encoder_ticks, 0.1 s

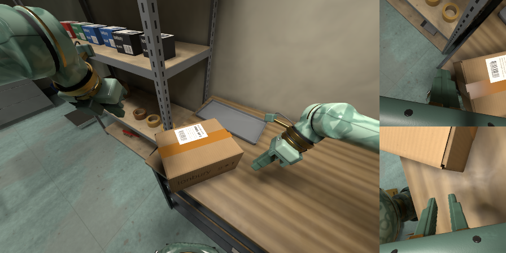R joints 78 69 -75 125 127 -85 26, 372 -205 117, -8 46 -88, 76 -54 -35, 20. L joints 108 57 -75 132 126 -120 114, 429 222 267, 43 0 -91, -1 -100 0, 0. Torso joints 320. Base. Head 3 45. Camera 154 4 498, 71 4 -71, 5 -100 0
2935,2830,1194,3475,3492,1084,2342,20,3274,2700,1194,3554,3483,687,3346,0,320,0,0,2048,2083,2560

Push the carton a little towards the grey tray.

2891,2811,1184,3519,3404,1184,2425,20,3274,2700,1194,3553,3482,687,3345,0,319,0,0,2048,2083,2560
